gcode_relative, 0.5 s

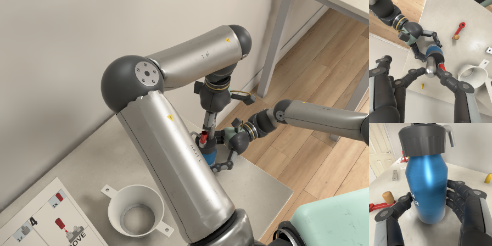R 529 125 53, -29 95 -10, 96 29 0, 63, tips 0 -43 144, 23 37 146, 0 38 146, -23 38 146. L 534 120 230, 0 -1 -100, -82 57 -1, 19, tips 0 20 145, 23 -83 142, 0 -17 146, -23 -87 141. Base. Camera -87 417 1139, 56 -20 -80, -28 -96 4

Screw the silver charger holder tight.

T1 G91 G1 X0.0 Y0.0 Z0.0 A0.0 B0.0 C0.0 S48.0
T2 G91 G1 X-0.6 Y-0.7 Z-0.2 A0.2 B-0.5 C-59.1 S4.5
T2 M100 (index) 0.0 2.5 0.9
T2 M100 (ring) 0.0 4.2 2.7
